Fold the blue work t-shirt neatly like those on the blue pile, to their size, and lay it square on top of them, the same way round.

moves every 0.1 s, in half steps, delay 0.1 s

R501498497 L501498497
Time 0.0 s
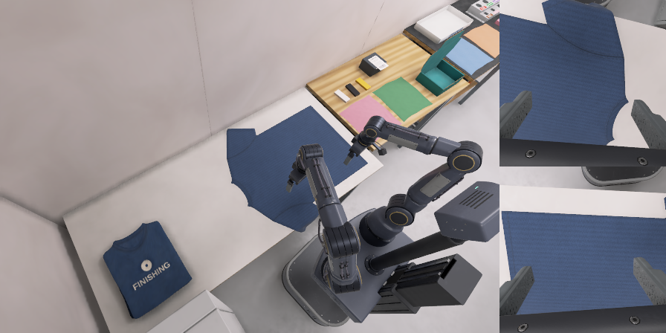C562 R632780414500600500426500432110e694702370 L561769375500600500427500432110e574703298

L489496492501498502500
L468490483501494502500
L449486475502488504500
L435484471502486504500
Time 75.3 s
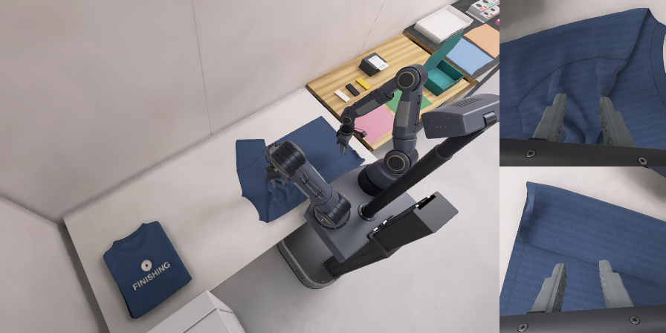C562 R638816447518596477443491418036e663691450 L546813392515596475403509477036e538694360

R490488571502472512500 L457482565513526500500
R489492565504472512500 L457490561512528498500
R487494561504472512500 L459494560511530499500
R488498558502472508500 L459498555509530500500
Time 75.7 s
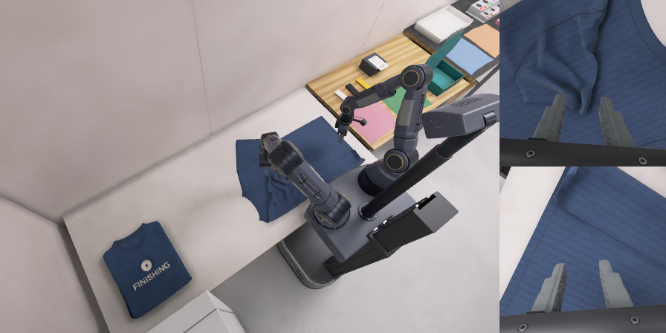C562 R636813462513597482462488408036e668692452 L537809406512597481401512497036e536696362

R487502557502470508500 L462500556507530501500e476530524
R488502554503470505500 L461502554507530501500
R488502554503468505500 L460502557507530501500
R485502553503470505500 L461502554507530501500
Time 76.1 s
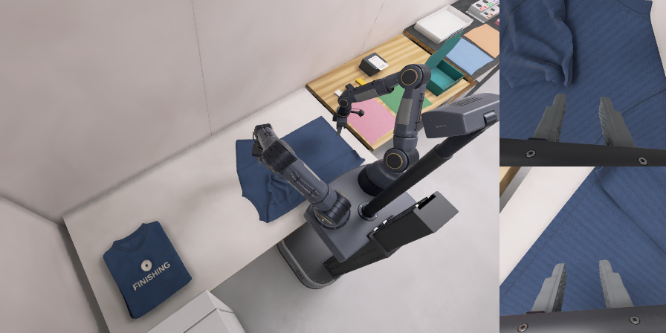C562 R633813474511598486483488402036e669695456 L529809418509598484403512519036e531702367

R487504552504470507500 L463502554507530501500
R488504554502470508500 L463502554507530501500
R486506550501472506500 L464504555506528499500
R486508550503472505500 L464506555506528499500
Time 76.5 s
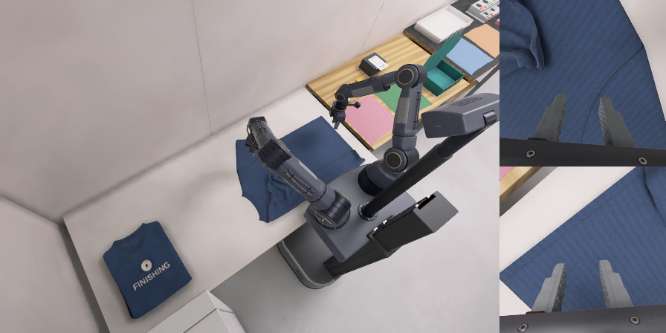C562 R630814485510599489505489401036e669699461 L521810430506599487409511540036e528708373

R486510546503472505500 L463510551505528502500
R486512546503474505500 L465510550505528502500
R486512546503474505500 L467510549507526501500
R485514544503474505500 L467512549507526501500
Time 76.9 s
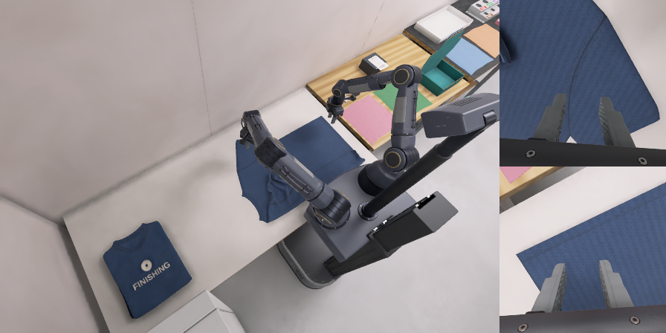C562 R627816496508599492525491404036e669704465 L513812441504599490419509558036e526716380

R486516541501476506500 L468514546504524500500
R486518539501476506500 L470516545504524500500
R487518536503478505500 L471516540505522502500
R488518533503478505500 L473516539507520501500
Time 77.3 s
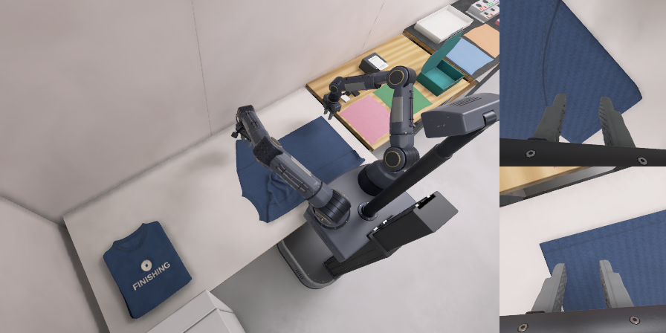C562 R624820505505600494542492410036e668711470 L506815451503600492431508572036e526726386

R489518531502480504500 L475516538504520500500
R490518528502482504500 L477516534504518500500
R491510518 L486510521
L494502505503504501500
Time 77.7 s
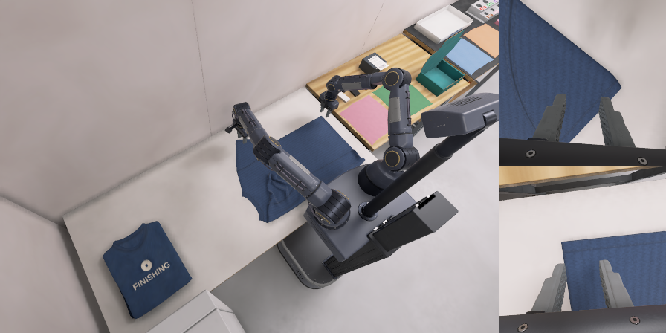C562 R622824512503600496555495417036e667717473 L501819460503600495442505581036e526735393

L499498498
hold
hold
hold
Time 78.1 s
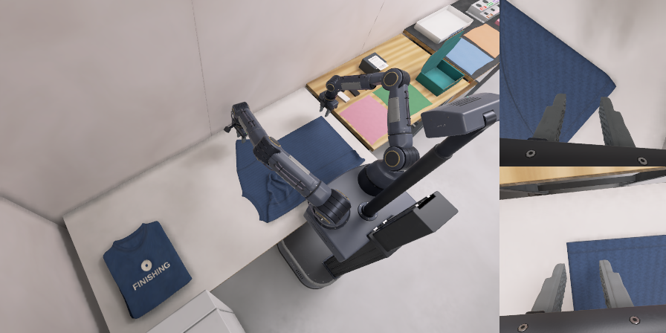C562 R621824513503600496556495417036e667718474 L500819461502600496444504583036e526736393

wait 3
R501510497 L497512508
R499522498 L494526519
R500530500 L492540524
R501530502 L491544525
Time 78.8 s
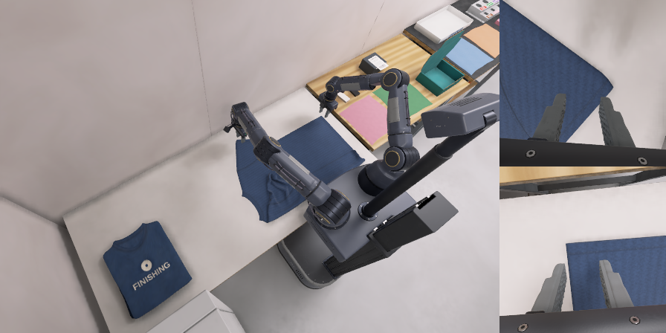C562 R621827512503600496556495417036e666719474 L499822463502600496444504582036e527739396

R502530499 L491546518
R501530497 L493544513
R501526497 L495540507
R501522497 L497534504
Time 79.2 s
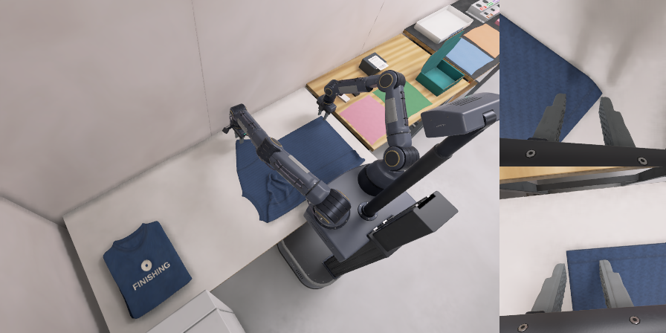C562 R621833513503600496556495417036e665723476 L497832467502600496444505583036e531751402

R502512499 L498520501
R501504497
hold
hold
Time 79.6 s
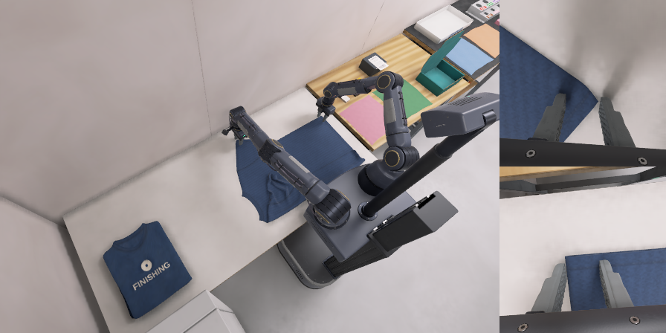C562 R621837513503600496556495417036e664725477 L497837468502600496444504583036e533757404

hold
L503498496
R502500499
R502502499 L503502496
R501504497 L503504496
R499504498 L503504496
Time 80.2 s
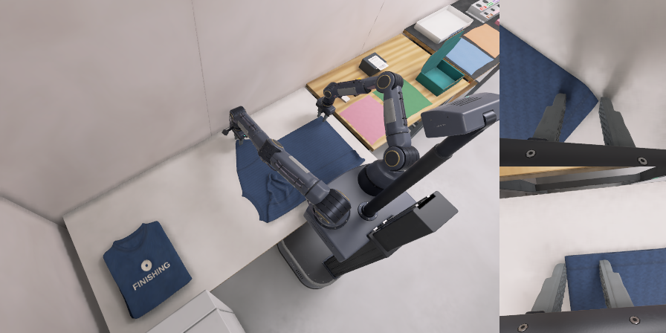C562 R621837513503600496556495417036e664725477 L497837468502600496444504583036e533757404

R501504497 L503504496
L501506497
hold
L503504496
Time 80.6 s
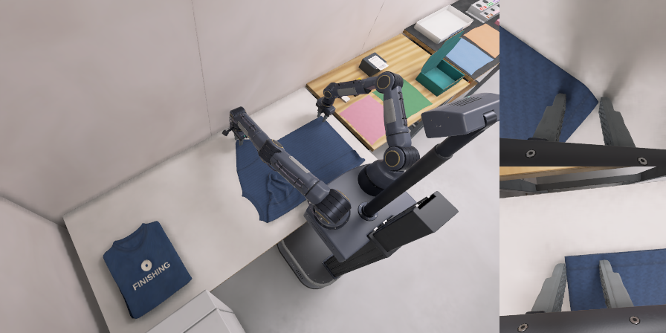C562 R621837513503600497556496417036e664726477 L497838468502600497444504583036e533758404

L503504496500500500497
L503504496500500500490
L503504496500500500490
L501504497500500500506
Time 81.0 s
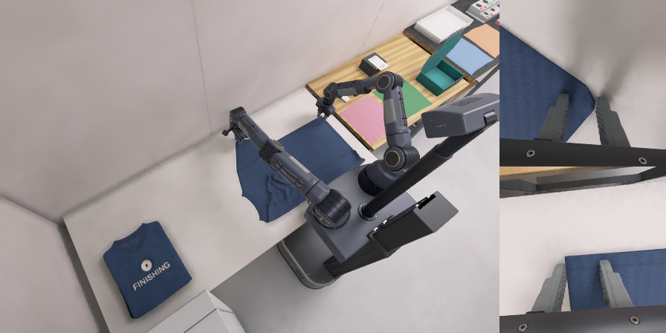C562 R621837513503600497556496417036e664726477 L497838468502600496444505582026e533758405

hold
hold
L501504497501500502500
hold
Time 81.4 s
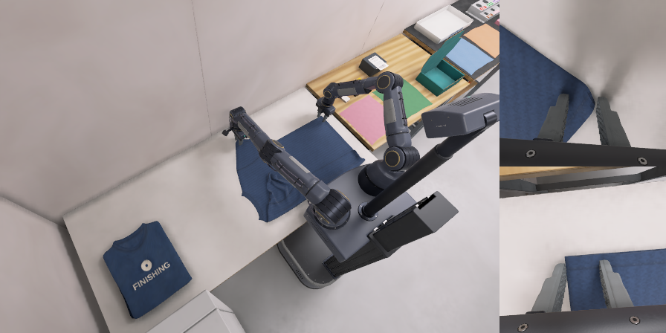C562 R621837513503600497556496417036e664726477 L497838468503600496444505582034e534759405

hold
R501504497 L501504497
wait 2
R501504497500498500497 L501504497500500500497
hold
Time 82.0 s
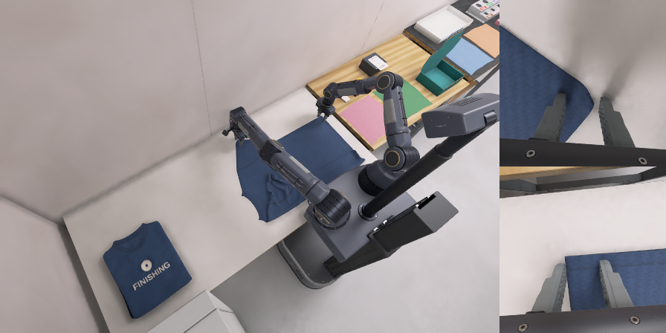C562 R621837513503600497556496417036e664726477 L497838468502600496443504582036e533758405

hold
hold
R501502497500500500497
L501504497500500500497
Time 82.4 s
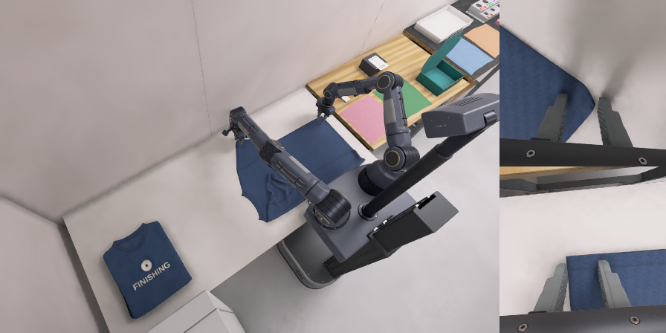C562 R621837513502600497557496418031e664726477 L497838468502600496443505582033e534759405

R501504497500500500497
L501504497501500502497
R501504497497500499497 L501502497
L501502497501500502497
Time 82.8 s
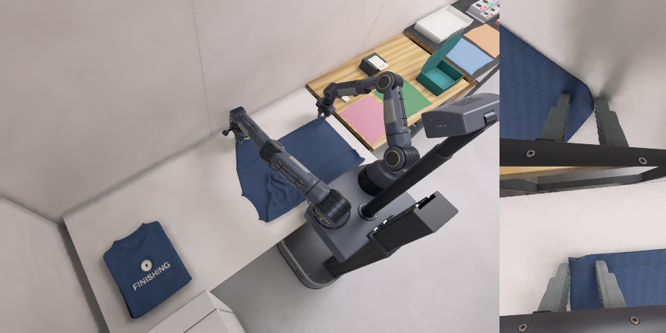C562 R621837513502600497557496418025e664726477 L497838468502600496443505582028e534759405

R501502497500500500497 L501504497
L501504497500500500497
R501504497500500500497
L502504499500500500497
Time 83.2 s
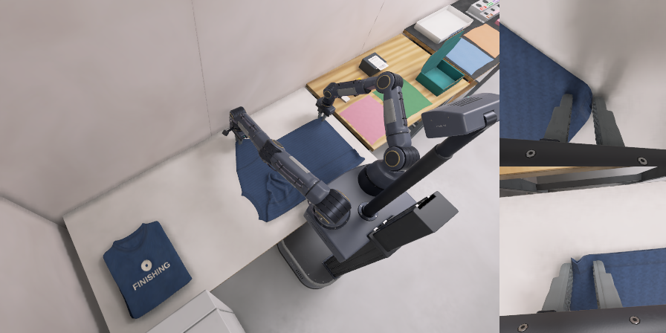C562 R621837513503600497557496418020e664726477 L497838468502600496443505582022e533758405

R501504497500500500497
L502504499503500501497
R503504496500500500497
L501502497500500500497
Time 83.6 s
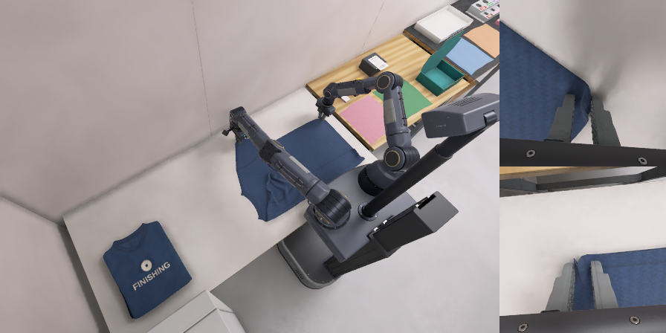C562 R621837513503600497557496418015e664726477 L497838468502600496443504582017e533758405

R502504499500500500497
L501504497500500500497
R501502497500500500497
L501504497501500502497
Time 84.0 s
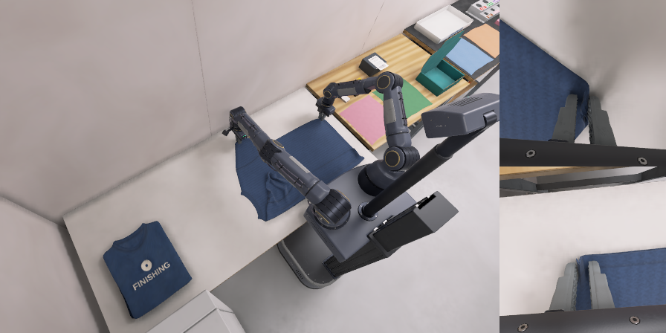C562 R621837513502600497557496418011e664726477 L497838468503600496443505582012e534759405

R501504497500500500497
L501504497501500502497
hold
hold
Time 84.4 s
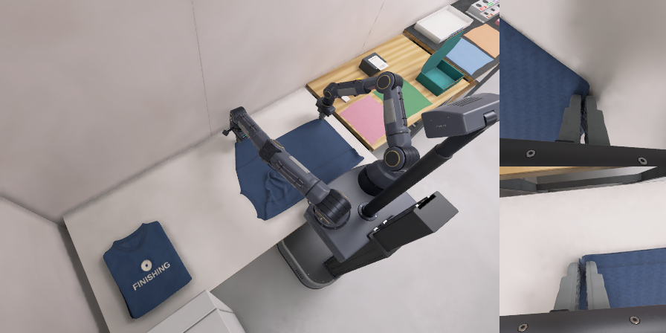C562 R621837513503600497557496418007e664726477 L497837468502600496443504582004e533758405

L501504497
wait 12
R503502496
R504498495 L504494491502502499500
R505496493501500502500 L509482482504502500500
R505490493502500504500 L513472477
R506488490504500503500 L514464475504500503500
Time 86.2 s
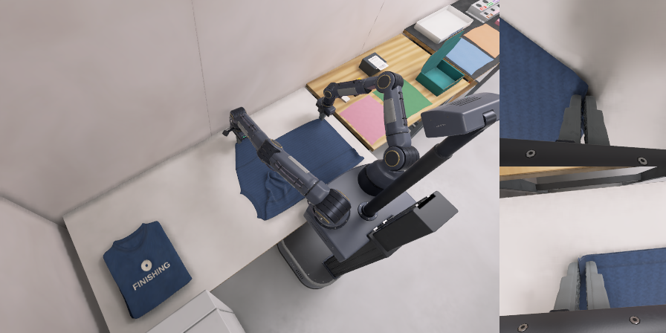C562 R621837513502600497557496418007e665725477 L497836467502600497444504583003e530753402

R506486490504500503500 L517464476504500503500
R505486488504500503500 L516464474505500502500
R508484489505500504500 L518464470505500502500
R508486489506500503500 L517462468505500504500
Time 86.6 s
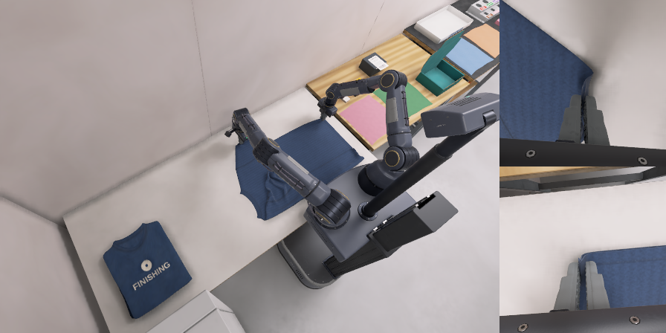C562 R622835511500600499557499418007e667721475 L500830462500600500444500583003e526740394

R510486488 L519460467505500504500
R509484486504500503500 L521462466505500502500
R510484485505500504500 L523460466505500502500
R510484485507500505500 L523458463505500504500
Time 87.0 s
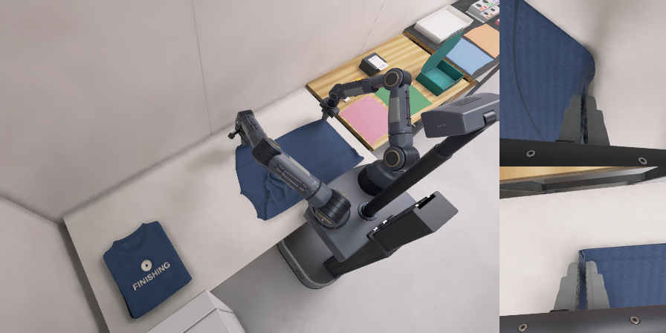C562 R624832509498600502557503418007e669717473 L504822456498600504444496583003e524727386

R510484485506500503500 L523456463505500504500
R510482485506500503500 L523454463506500503500
R510480485507500505500 L523452466505500502500
R510480485507500505500 L524452465505500502500
